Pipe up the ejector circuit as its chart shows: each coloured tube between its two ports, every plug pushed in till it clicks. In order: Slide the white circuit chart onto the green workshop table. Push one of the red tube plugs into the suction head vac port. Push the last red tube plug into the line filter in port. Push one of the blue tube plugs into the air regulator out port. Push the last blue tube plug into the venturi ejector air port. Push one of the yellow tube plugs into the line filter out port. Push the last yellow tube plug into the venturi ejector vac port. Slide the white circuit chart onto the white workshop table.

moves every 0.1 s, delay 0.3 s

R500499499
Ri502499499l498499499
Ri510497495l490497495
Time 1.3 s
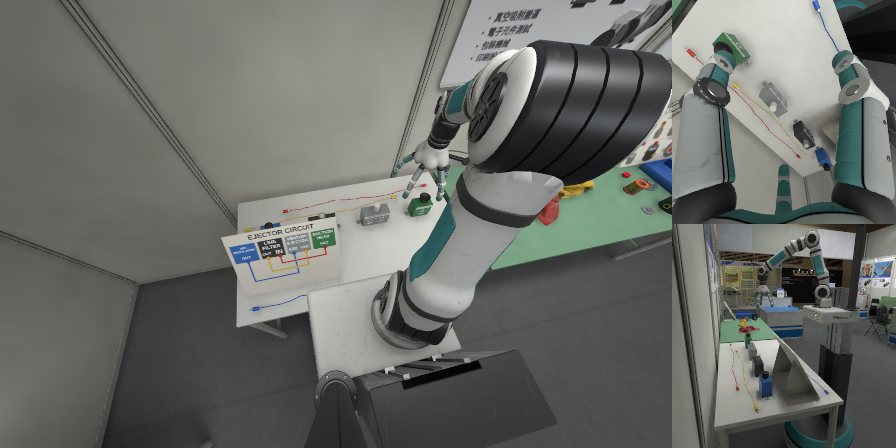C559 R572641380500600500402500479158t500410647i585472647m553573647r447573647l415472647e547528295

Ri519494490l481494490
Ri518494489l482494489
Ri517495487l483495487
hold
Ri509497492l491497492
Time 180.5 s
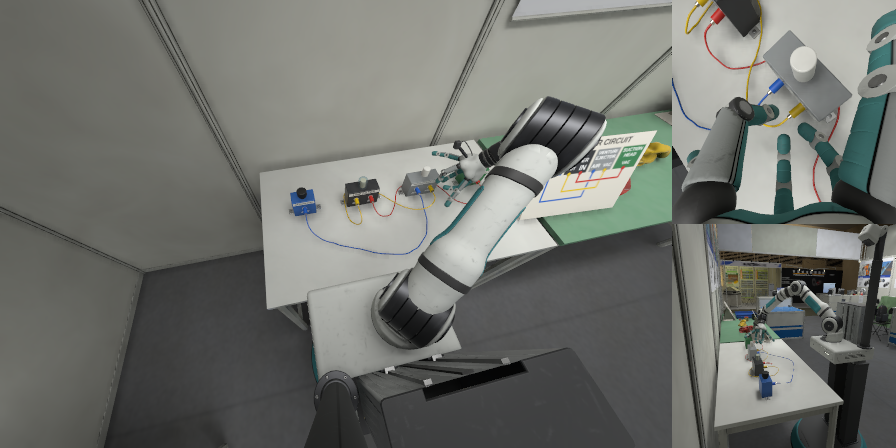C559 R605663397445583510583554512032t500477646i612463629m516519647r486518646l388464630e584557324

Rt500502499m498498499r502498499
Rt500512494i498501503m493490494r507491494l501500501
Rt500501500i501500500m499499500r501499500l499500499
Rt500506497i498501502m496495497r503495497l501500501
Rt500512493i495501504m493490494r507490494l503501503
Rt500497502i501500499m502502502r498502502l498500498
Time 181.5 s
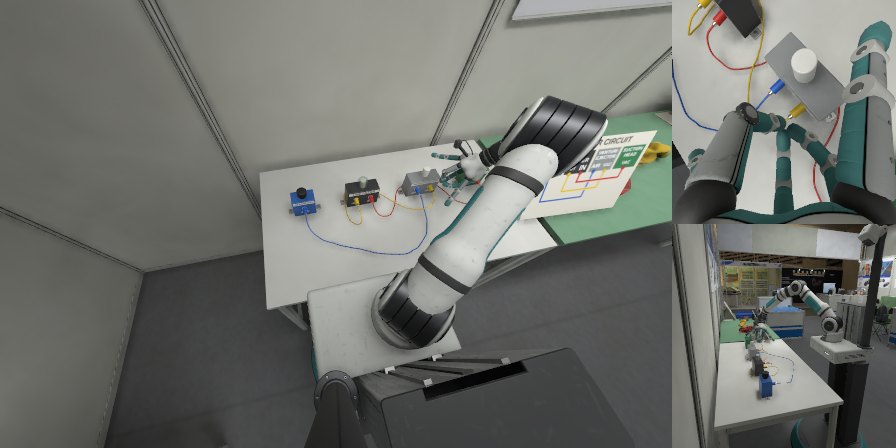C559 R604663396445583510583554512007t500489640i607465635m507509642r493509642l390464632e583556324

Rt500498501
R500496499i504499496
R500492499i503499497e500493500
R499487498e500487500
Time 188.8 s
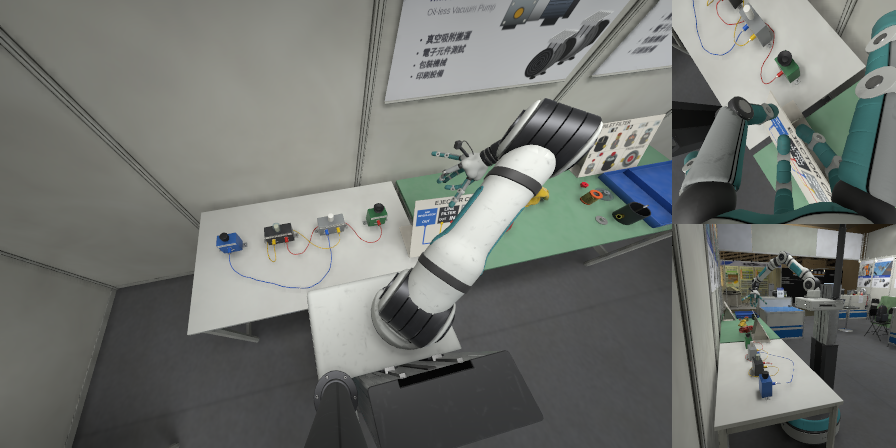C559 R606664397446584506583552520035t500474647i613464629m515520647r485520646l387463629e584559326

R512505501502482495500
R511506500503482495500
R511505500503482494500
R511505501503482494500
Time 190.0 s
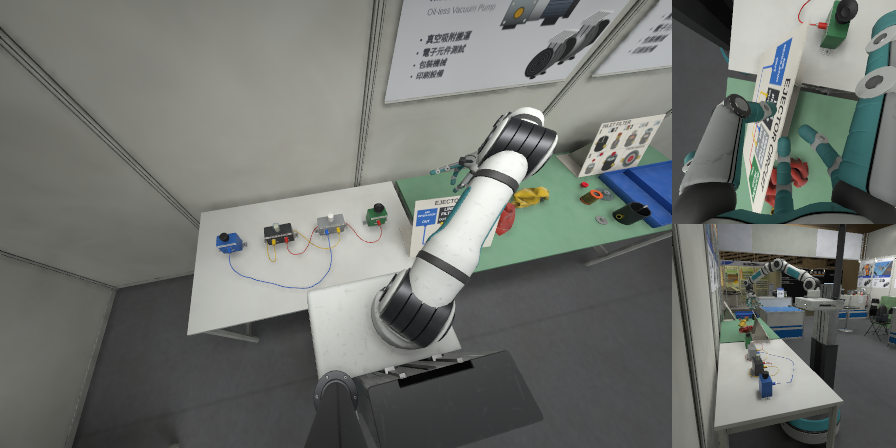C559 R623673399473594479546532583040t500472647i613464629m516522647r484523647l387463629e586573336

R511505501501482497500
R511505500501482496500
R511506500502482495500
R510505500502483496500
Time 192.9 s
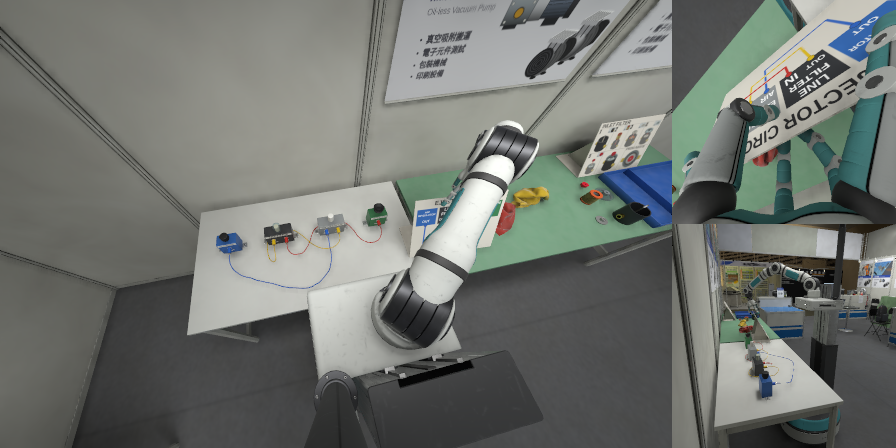C559 R638691397503597475487526596029t500478647i613464629m513518647r487518647l387463629e586580340

Rt500505500m496495500r503495500
Rt500505500m496495499r503495500
Rt500505500m496495499r504495499
Rt500505500m499499499r504495499
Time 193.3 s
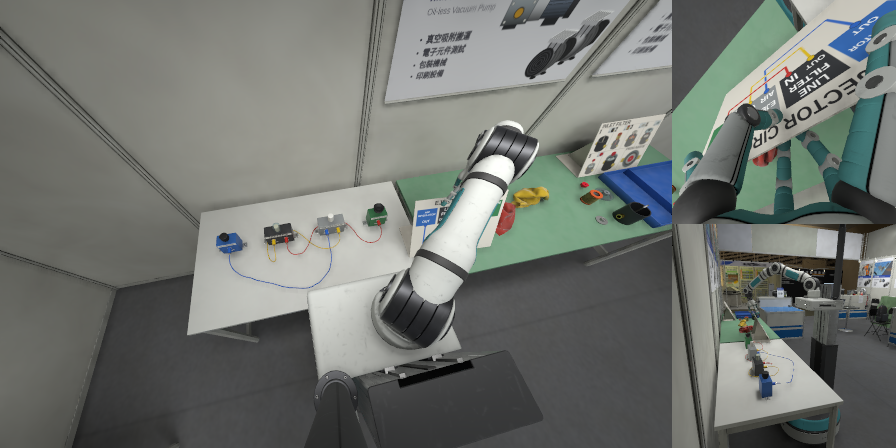C559 R638691397503597475487526596016t500484647i613464629m509512647r490513647l387463629e586580340

Rt500505500r504495499
Rt500505500r504495501
Rt500506496i499500501m496495497r504495496l501500501
Rt500517487i495501504m488485489r511485486l505502504
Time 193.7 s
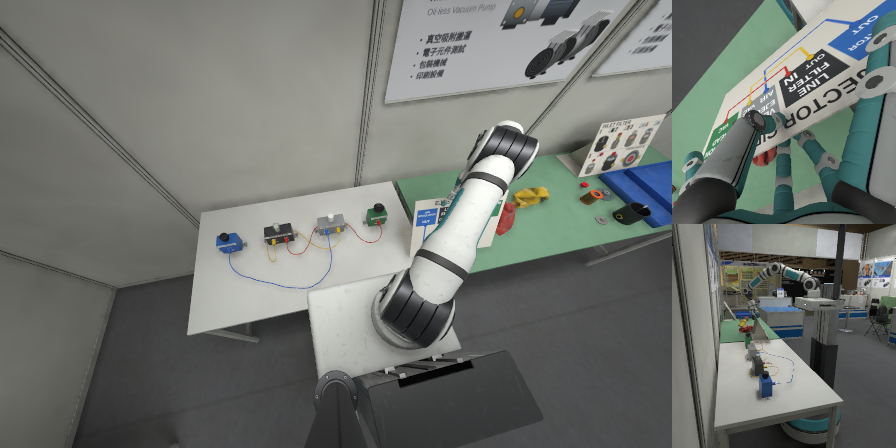C559 R638691397503597475487526596006t500491647i613464629m507509647r493509647l387463629e586580340

Rt500527477i494502505m483477480r517476476l506502505
Rt500529475i494502505m482476478r518475475l506502505
Ri494502505l506502505
Rt500527477i494502505l506502505
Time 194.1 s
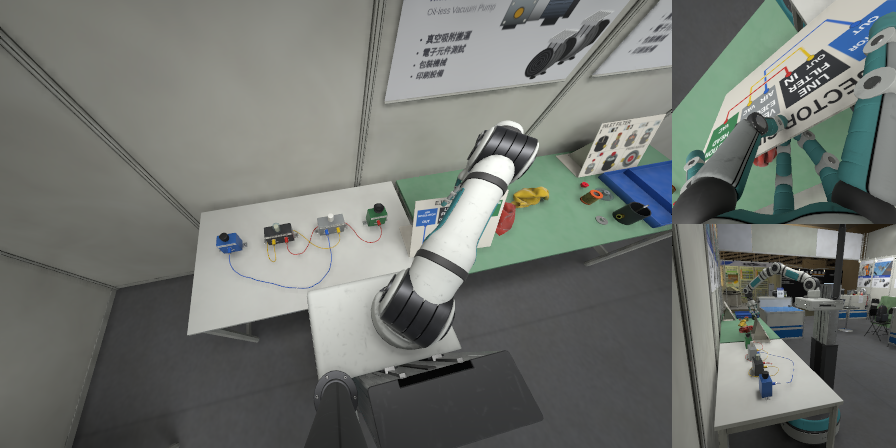C559 R638691397503597474487526596001t500494645i610464631m506508646r494507647l390464632e586580340

Ri494502504l506502504
Ri494502504l506502504
Ri494502504l506502504
Ri493502504l507502504
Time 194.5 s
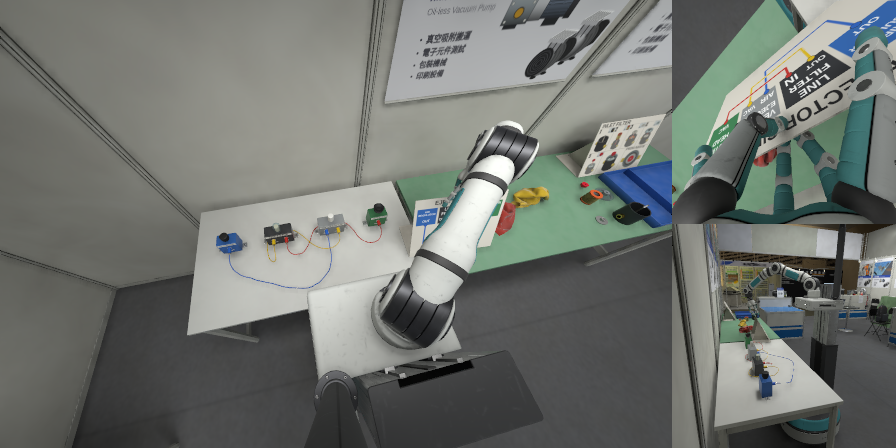C559 R638691397503597474487526596000t500495645i603467637m506507646r495507647l397467637e586580340

R497497494500499500500i493502504l507502504
R493496488
R487496477500499500500i495502502r518475475l505502502
R482498468500498500500
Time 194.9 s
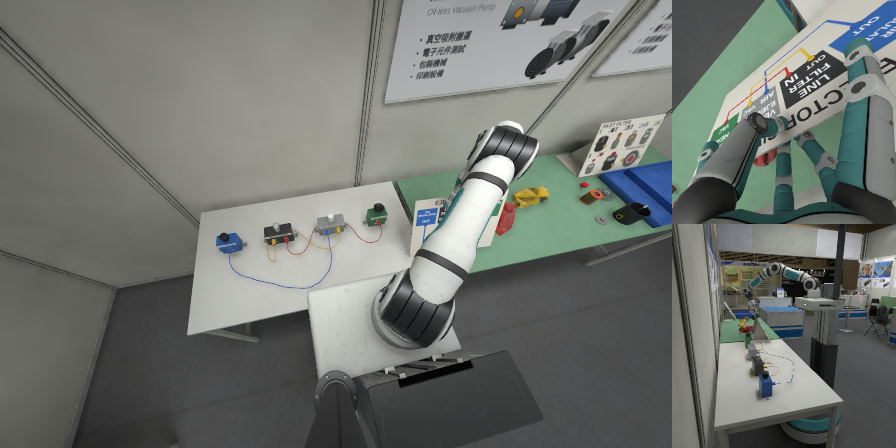C559 R638691397503597474487526596000t500495645i595469642m506507646r495507647l405469642e586580340

R480498464
R480498464500498500500
R481498465
R480499465500499500500
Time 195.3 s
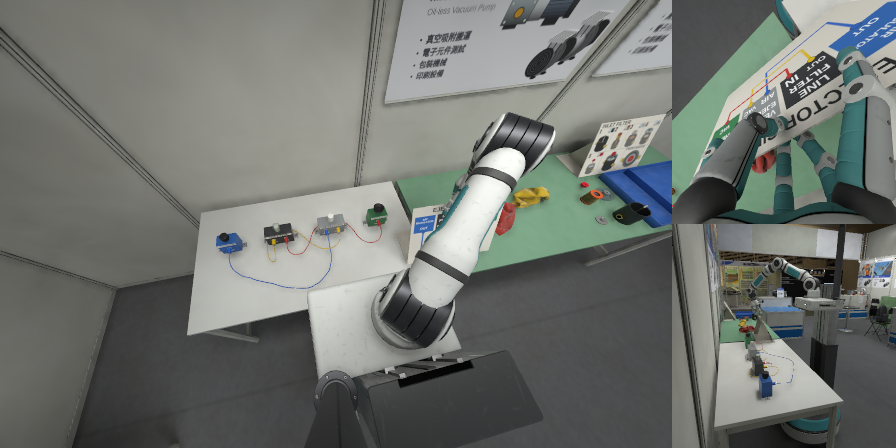C559 R632691386504597475484526595000t500495645i589471645m506507646r495507646l411471645e584571336

R477499466500498500500
R475498468t500526478m482477478
R471498471500499500500
R468499475
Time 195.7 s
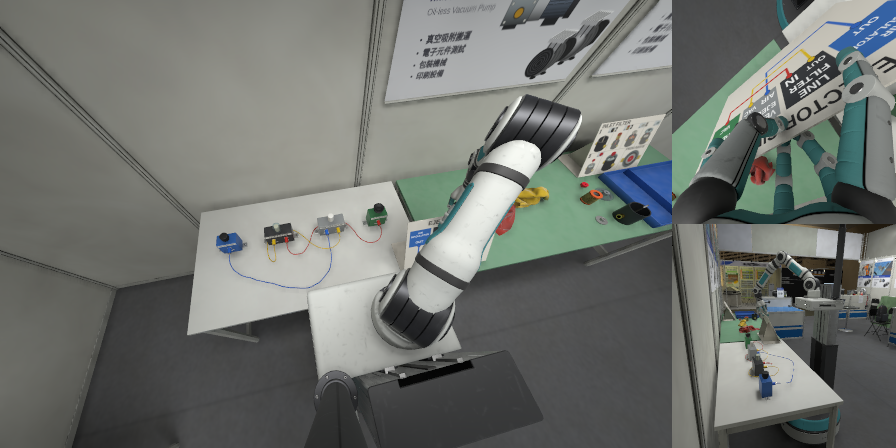C559 R623691371505597475482525595000t500495645i589471645m506507646r495507646l411471645e580559329

R466499479499499500500
R464498483
R462498486
R461499489
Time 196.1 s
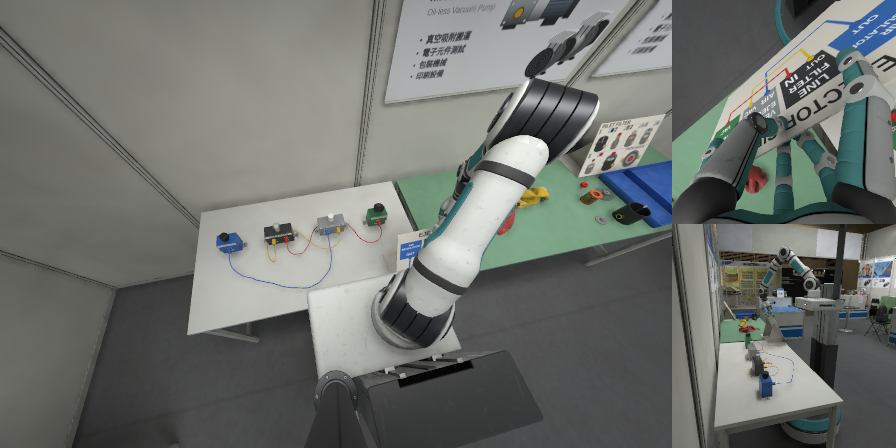C559 R610691360505597475480525595000t500495645i589471645m506507646r495507646l411471645e574550324

R461499490
R462499491
R462498491
R461498490
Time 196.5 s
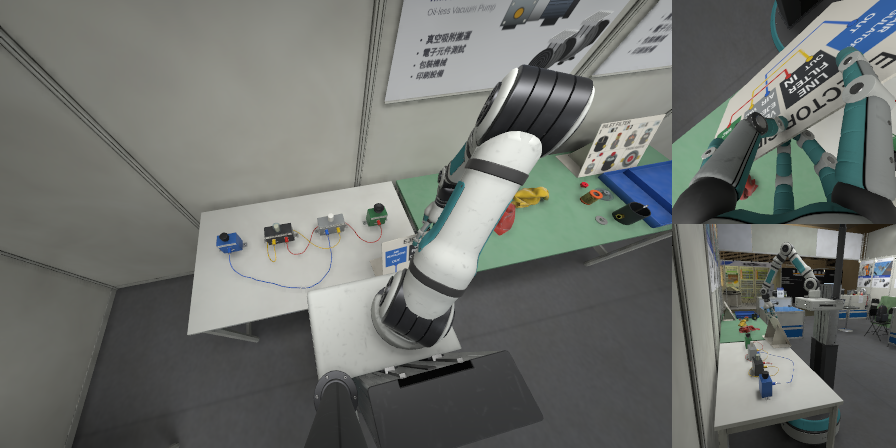C559 R594690354506597474480526594000t500495645i589471645m506507646r495507646l411471645e566545321

R461499490
R462499491t499526479m481478477r517474474
R462499491
R462499491
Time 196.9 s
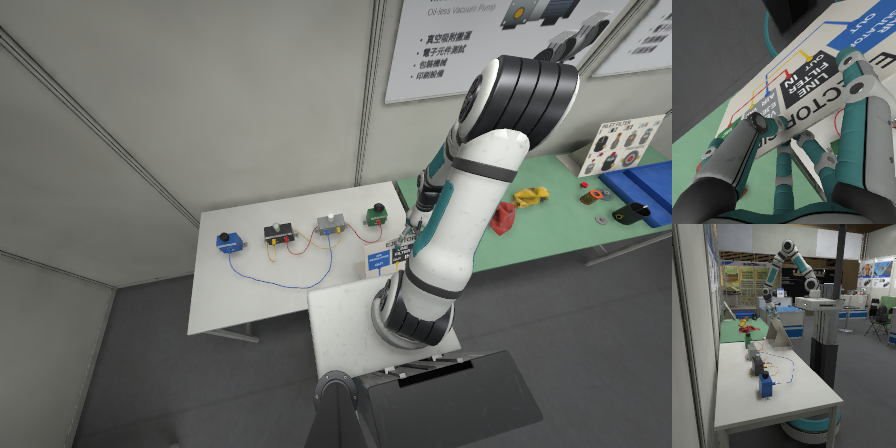C559 R576690351506596474480526594000t500495645i589471645m506507646r495507646l411471645e558541320

R462499490
R462499490
R462499491
R462499491
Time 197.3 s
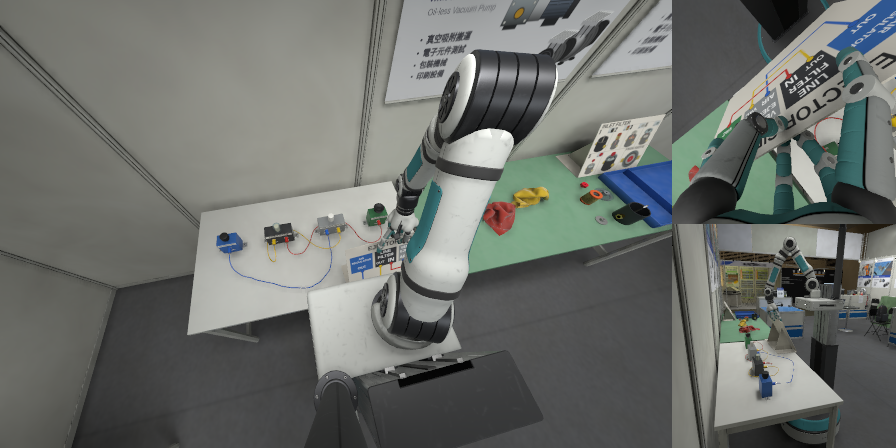C559 R559690347506596474480526594000t500495645i589471645m506507645r495507646l411471645e549539319

R462499491
R462499491
R463499490
R463499491t499525479
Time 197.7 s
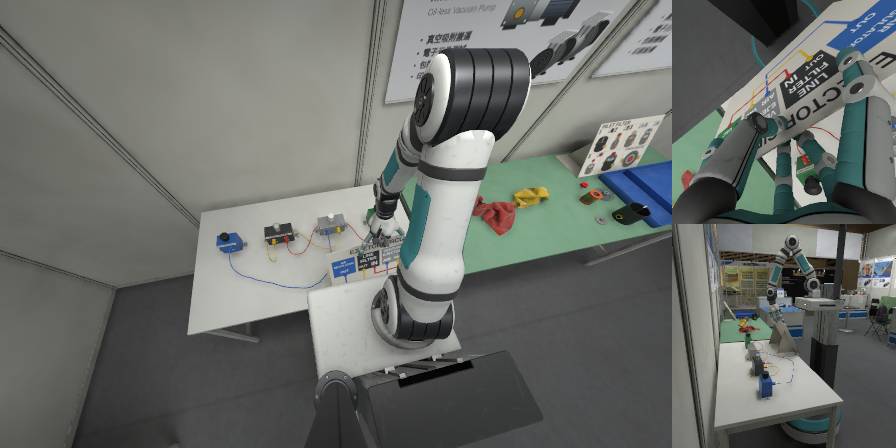C559 R542690343506596474480526594000t500495645i589471645m506507645r495507646l411471645e540537317

R462499491
R462499491
R463499491
R463499491
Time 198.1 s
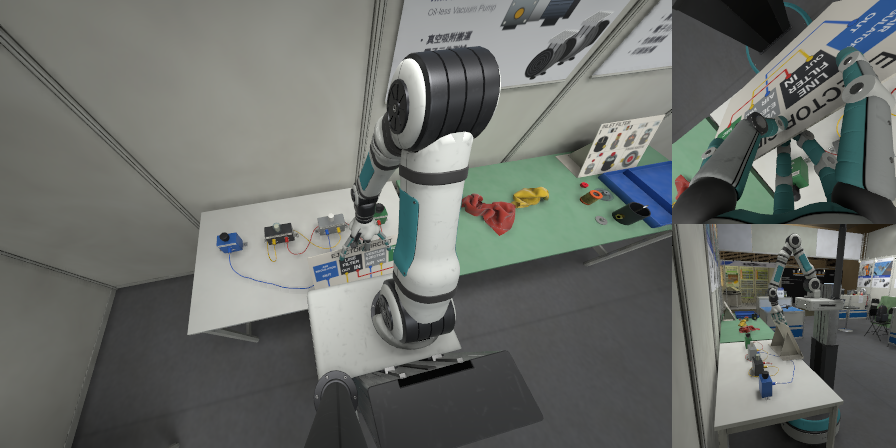C559 R525690340506596474480526594000t500495645i589471645m506507645r495507646l411471645e532537316

R463499491
R463499491
R463499491t499525480r517473474
R462500491
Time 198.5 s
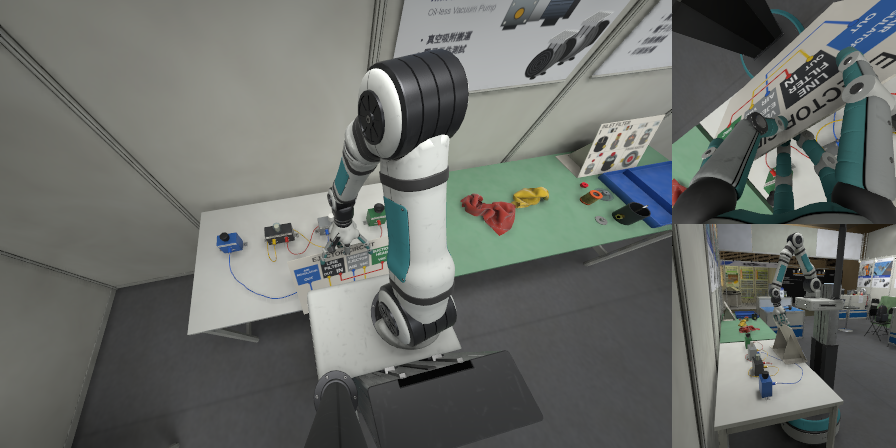C559 R507690336506596475480526594000t500494645i589471645m505507645r495507646l411471645e523537313

R462500491
R463499491
R464499491
R463499491
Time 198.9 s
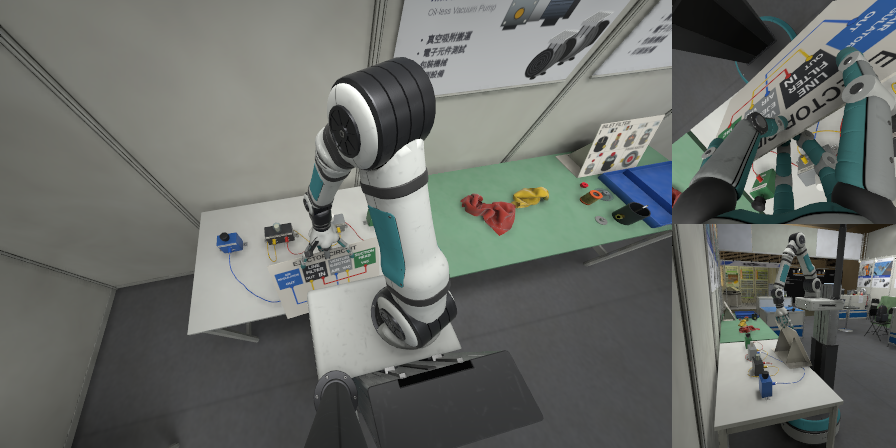C559 R490690332506597475480526594000t500494645i589471645m506507645r495507646l411471645e514539311

R463499491
R463499491
R462499492t499525480m480479478r518473473
R463499491
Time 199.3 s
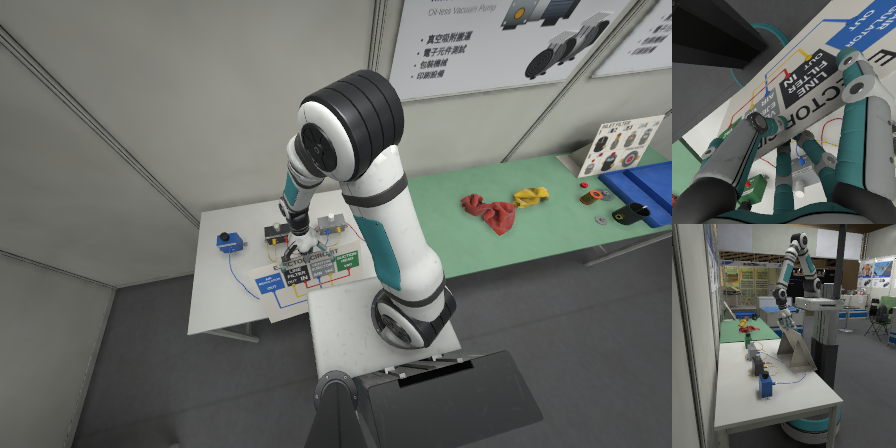C559 R473690328506596474480526594000t500494645i589471645m506507645r495507646l411471645e506541309

R463499491
R463500491
R462500491
R462500491
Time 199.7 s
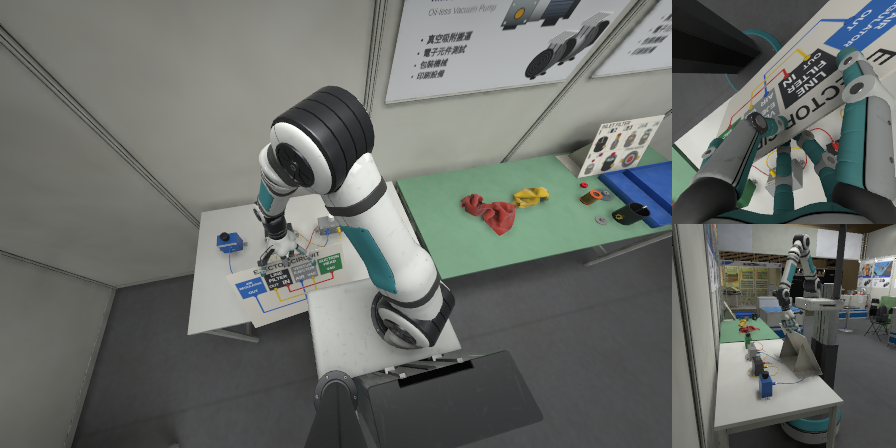C559 R456690325506596474480526594000t500494645i589471645m506507645r495507646l411471645e498544307

R463500491
R463500491t499525480r518472472
R462500491t499525481
R462501493t499525481
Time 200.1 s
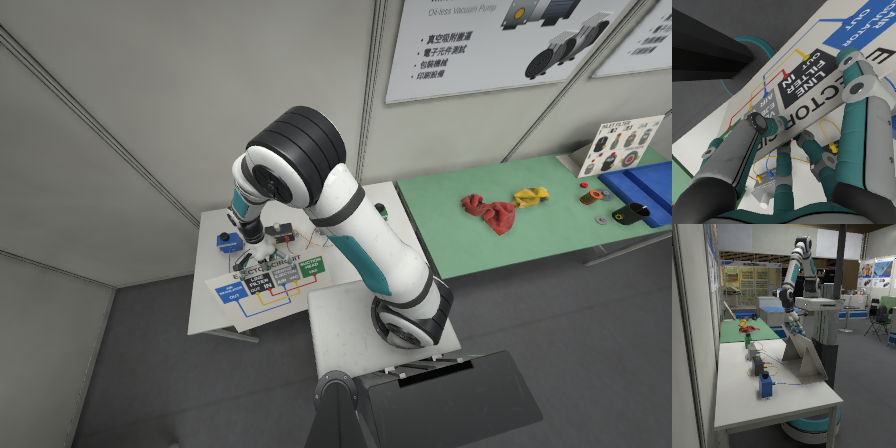C559 R439690321506596474480527594000t500494645i589471645m506507645r495507646l411471645e490549305

R463500498t499525480
R464500503
R469500509
R475501513
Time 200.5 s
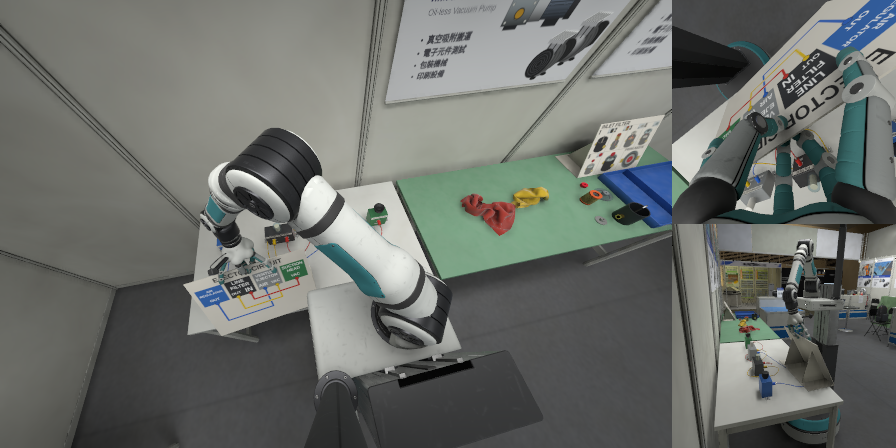C559 R421690318506596474480527594000t500494645i589471645m505507645r495507646l411471645e482555303

R480498518t499525480m481479478
R483500521t499525480r518472471
R486499524t499525480
R488499525t499525480
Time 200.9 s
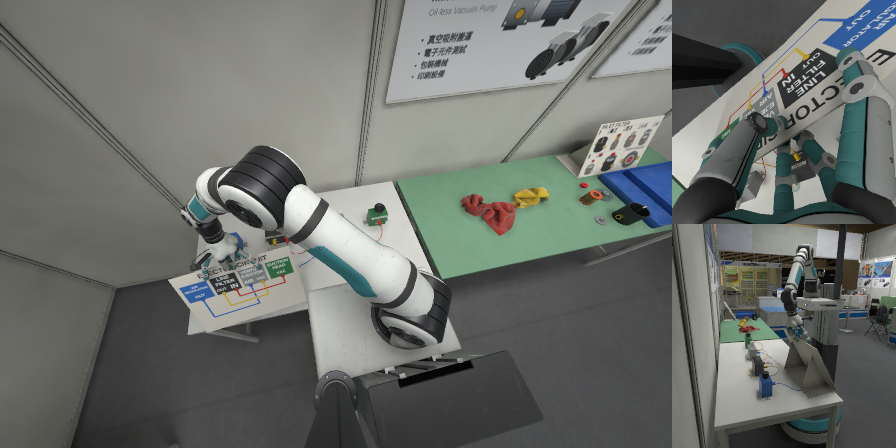C559 R408690323506596474480527594000t500494645i589471645m505507645r495507646l411471645e476563304

R489498525501500501500t499525480
R490498523t499525480
R493499517t499525480
R496500510t499525480
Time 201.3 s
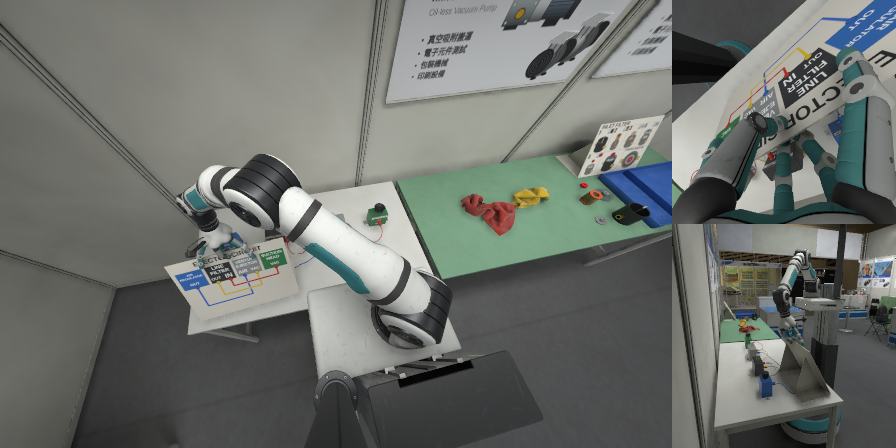C559 R402690333506596474480527594000t500494645i589471645m505507645r495507646l411471645e473571309

R498500504t499525481
Rt498525481
R501500499501501500500t498525481
Rt498525481
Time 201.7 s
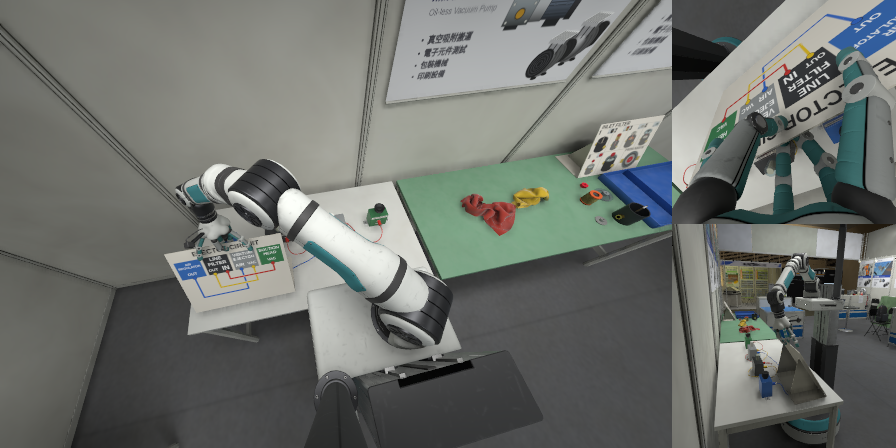C559 R398691340505596474479527594000t500494645i589471645m505507645r494506646l411471645e471577313

Rt498525480
R501501499t499519486m486483484r515478479
Rt500507496m495494496r506492494
Rt500499500m500501500r500501500
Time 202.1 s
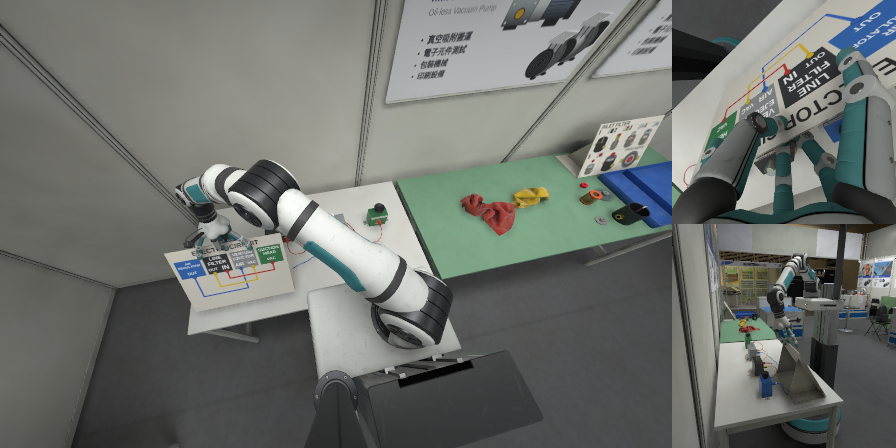C559 R398691341505597474480526594000t500494645i589471645m505507645r494506646l411471645e471578313

hold
Rm500500499r500500499
Rt500500499m500500499r500500499
Rt500498499i502499499m501502499r499502499l498499499
Rt500492500i509497495m504505500r497505500l491497496
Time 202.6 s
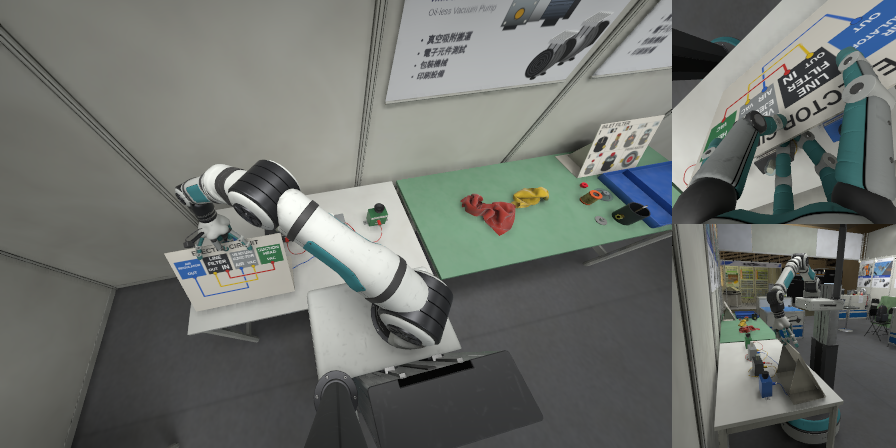C559 R398691341505597475480526594004t500492646i589471645m506508646r493508647l411471645e471578313

Rt500487500i513496493m506508501r496508500l487496493
Rt500483500i517495489m507510501r494510500l487496492
Rt500482499i513496491m508511501r494510500l488496491
Rt500490501i510496492m505507501l489496492
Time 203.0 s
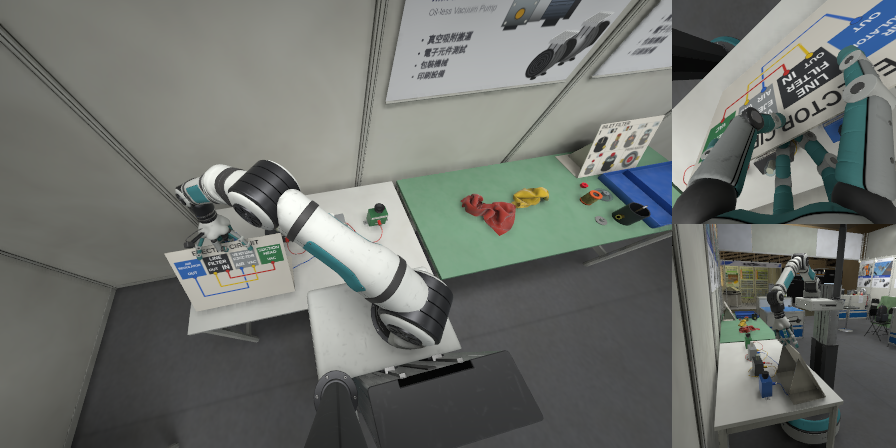C559 R398691341505597475480526595009t500488645i592470643m507510645r491510646l408470644e471578313

Rt500499501l492497494
Rt500504501i504499497l495498496
hold
Ri501500499
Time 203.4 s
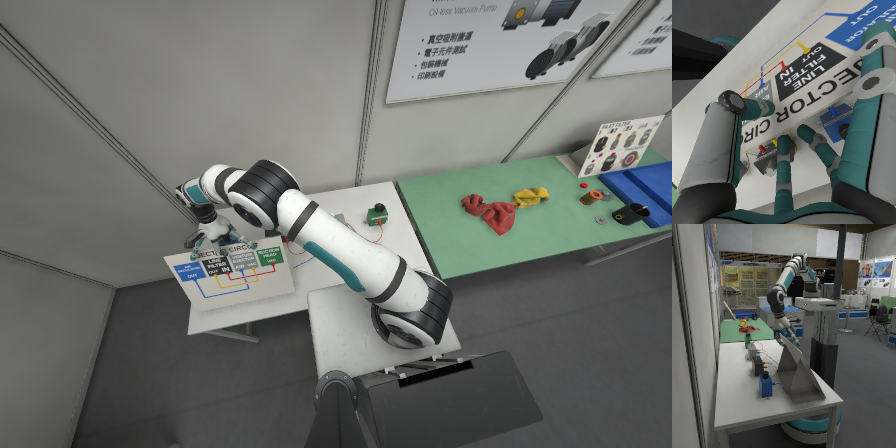C559 R398691340505597475480526595040t500468645i609465632m516522646r485521646l392465633e471578313

hold
hold
Ri503499497
hold
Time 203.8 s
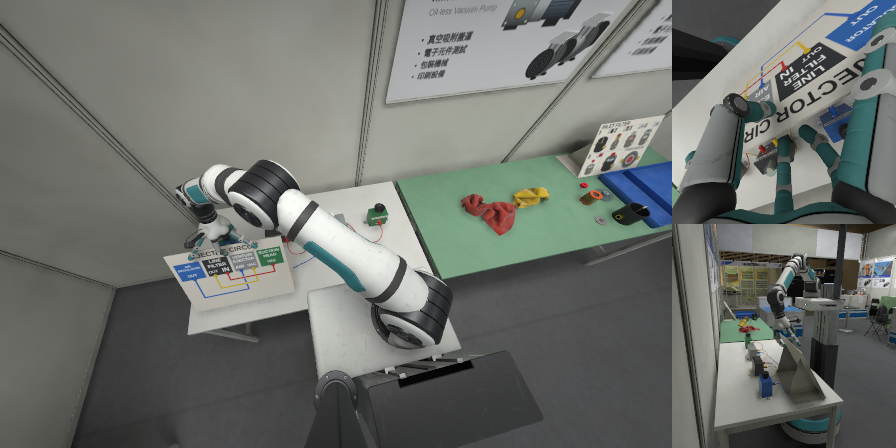C559 R398691340505597475480526595040t500471646i613464629m516522647r484522646l388463629e471578313

R503499499
Ri502499498
R503498499
hold
hold
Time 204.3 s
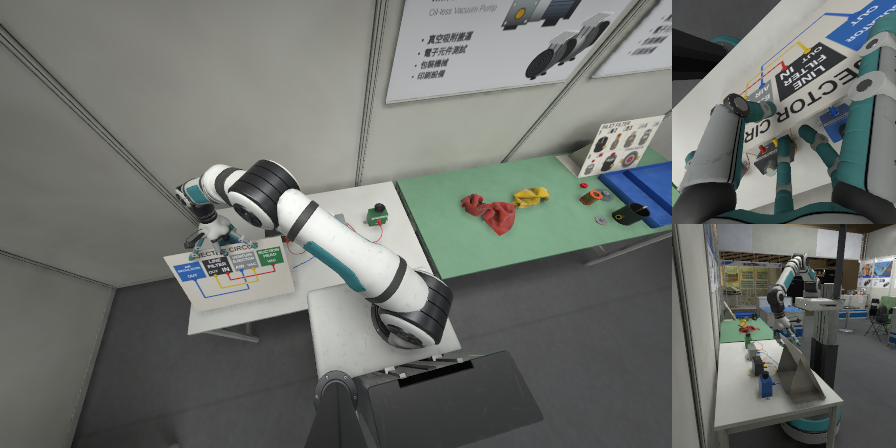C559 R398691340505597475480526595040t500472646i612464630m516522647r484522646l387463629e471577313

R500492501
R500483503
R501474505
R501468506t500498500m501502500r498502500
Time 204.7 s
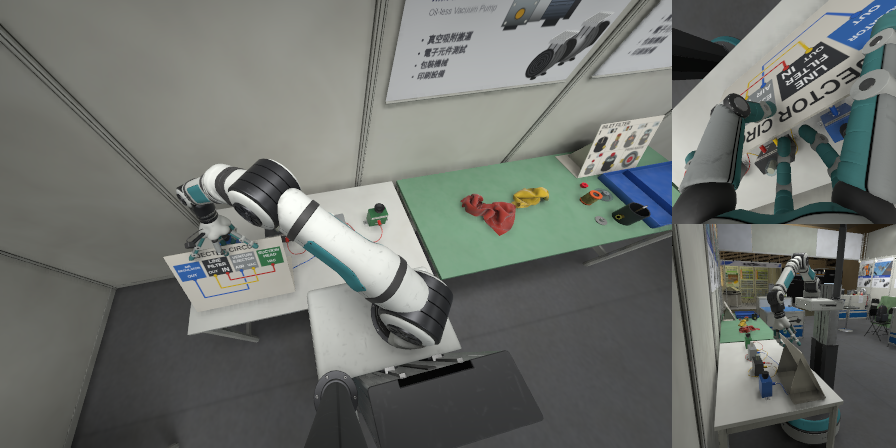C559 R399691340505597475480526595040t500472646i613463629m516522647r484522646l387463629e471577313

R500462505t500495500m504505500r496505500
R501460502t500492500m505507500r495508500
R501467500t500490500m506509500r494509500
R502478499t500490500m506508500r494508500
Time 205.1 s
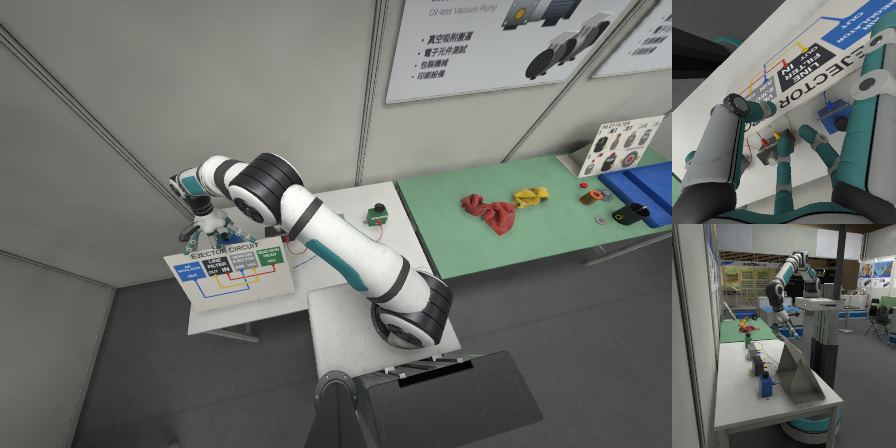C559 R398681343505597475480526595041t500471646i613463629m517523647r484523646l387463629e474573312

R502489499
hold
hold
R501499499
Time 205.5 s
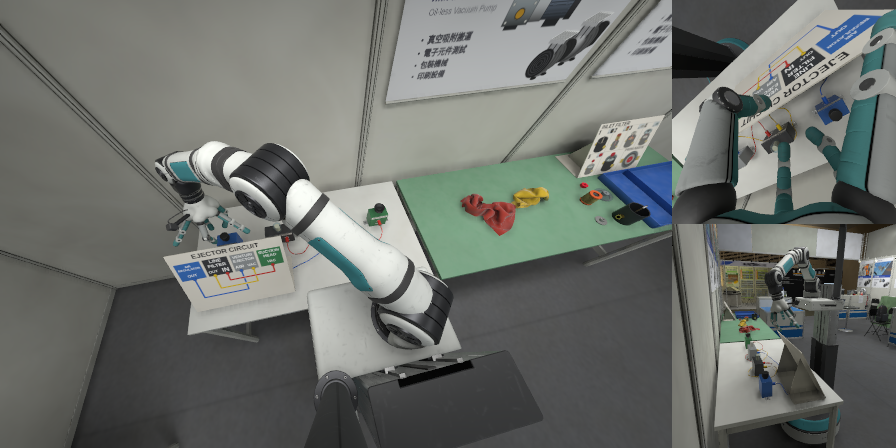C559 R398667344505597475480526595063t500460646i613463629m523532647r477532646l387463629e476567311

hold
hold
hold
hold
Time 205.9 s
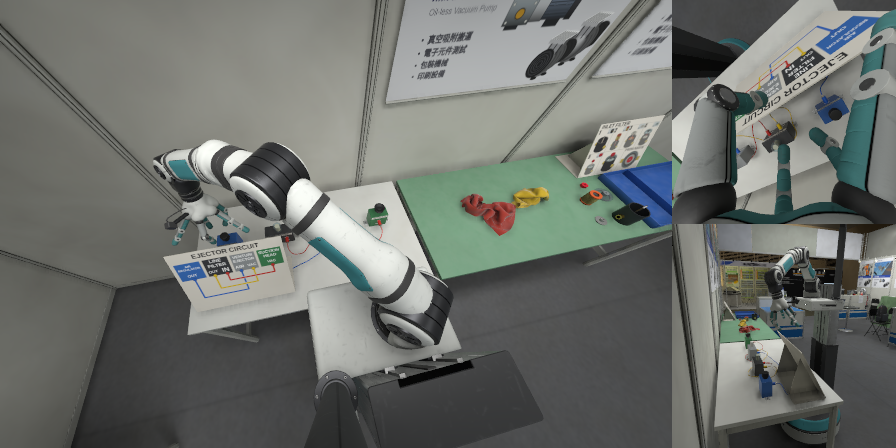C559 R398666344505597475480526595070t500457646i613463629m525534647r475534646l387463629e477567311

hold
hold
hold
hold
